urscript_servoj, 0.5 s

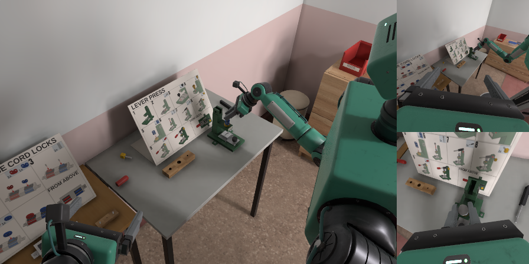R joints 2 20 28 100 41 -77 146, 554 -515 152, 62 14 -77, 21 -98 0, 25. L joints 27 62 6 112 122 -79 137, 500 330 570, 26 -88 -40, -97 -24 -10, 110. Torso joints 816. Base. Camera 207 560 1081, 31 -67 -68, -91 -42 1
servoj([0.0274, 0.3577, 0.4814, 1.7410, 0.7126, -1.3401, 2.5500]) # right
rq_move(198) # right
servoj([0.4660, 1.0793, 0.1028, 1.9625, 2.1329, -1.3855, 2.3873]) # left
rq_move(0) # left
set_torso([0.816])
set_base([0.000, 0.000, 0.0000])

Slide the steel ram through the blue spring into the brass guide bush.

servoj([0.0217, 0.3473, 0.4793, 1.7165, 0.7091, -1.3123, 2.5292]) # right
rq_move(217) # right
servoj([0.4672, 1.0790, 0.1013, 1.9619, 2.1324, -1.3854, 2.3872]) # left
